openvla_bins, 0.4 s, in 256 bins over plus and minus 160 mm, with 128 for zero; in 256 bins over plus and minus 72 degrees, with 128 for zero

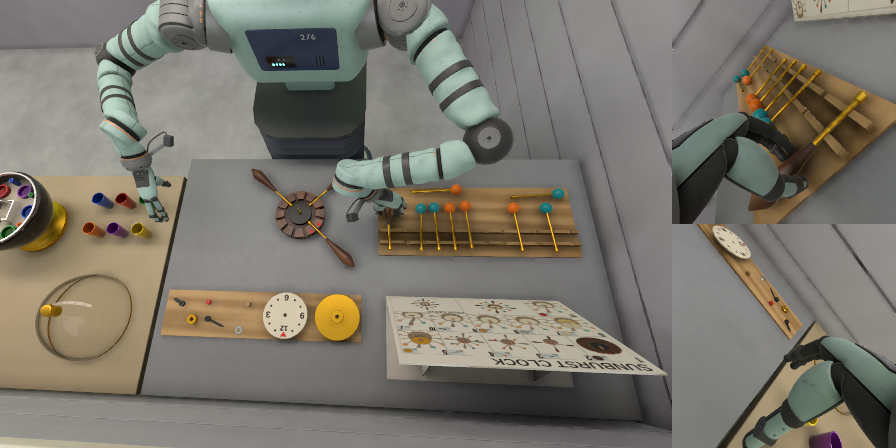R -447 -60 886, 5 35 93, 7 93 -36, 81, tips 13 -10 103, 18 89 104, 3 90 105. L 141 -31 916, 6 35 93, -100 2 6, 26, tips 13 -20 105, 20 -59 105, 6 -59 106. Base. Camera 1619, -6 -35 -93

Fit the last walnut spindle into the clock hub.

128 128 128 128 128 128 255 128 128 128 128 128 128 128 128 128 128 128 128 128 128 128 52 128 124 128 128 131 128 128 133 128 128 128 128
